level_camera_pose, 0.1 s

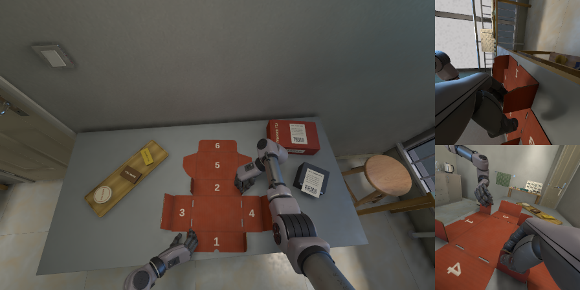R 113 841 207, -9 90 -42, -99 -13 -6, 0, tips 15 39 124, 21 52 126, 5 51 125, -11 49 122, -28 49 110. L -127 841 15, 9 64 76, -100 6 6, 32, tips 15 -23 124, 23 -70 125, 5 -71 125, -13 -70 122, -33 -71 109. Base. Head 0 63. Camera 905, 0 89 45, 100 0 0
R528710302491590458401487494000t500500500i500500500m500500500r500500500l500500500 L468710254509564576400506506032t500500500i500500500m500500500r500500500l500500500 B500500500 E500500

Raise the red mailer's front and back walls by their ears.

Rt504529486i499482492m500492496r500496498l500498499 L468710254509564576400506506033r500499500l500499500
